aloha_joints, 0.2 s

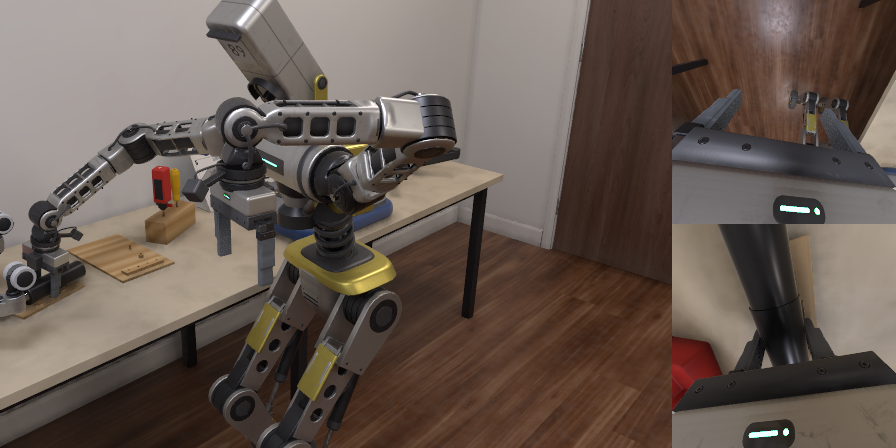R joints 71 59 -103 64 -97 56 164, 474 -498 686, 8 -15 -99, -45 88 -17, 51. L joints -13 126 24 95 126 -93 18, 388 383 1086, 0 0 -100, 0 -100 0, 110. Torso joints 341. Base. Camera 844 1203 1528, -56 -74 -38, -80 60 2
[-0.232, 2.207, 0.411, 1.666, 2.197, -1.617, 0.320, 1.00, 1.242, 1.036, -1.797, 1.124, -1.694, 0.984, 2.862, 0.47, 0.341, 0.000, 0.000, 0.000]

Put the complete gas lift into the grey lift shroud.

[-0.233, 2.209, 0.412, 1.664, 2.198, -1.617, 0.320, 1.00, 1.241, 1.035, -1.797, 1.122, -1.694, 0.983, 2.862, 0.38, 0.341, 0.000, 0.000, 0.000]
